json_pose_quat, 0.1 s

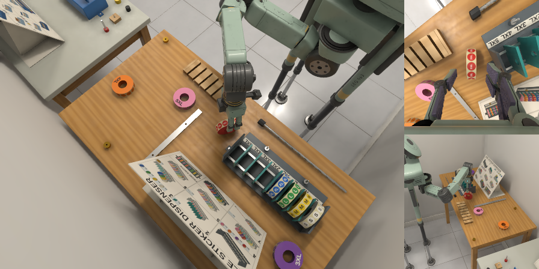R 606 -97 125, 0 0 -100, 51 86 0, 62. Base. Camera 900 89 904, -22 -26 -94, -70 72 -3
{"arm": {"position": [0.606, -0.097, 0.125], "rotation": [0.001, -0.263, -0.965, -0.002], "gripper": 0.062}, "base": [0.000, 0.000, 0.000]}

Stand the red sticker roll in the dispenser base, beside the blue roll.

{"arm": {"position": [0.606, -0.097, 0.123], "rotation": [0.002, -0.260, -0.966, -0.001], "gripper": 0.046}}
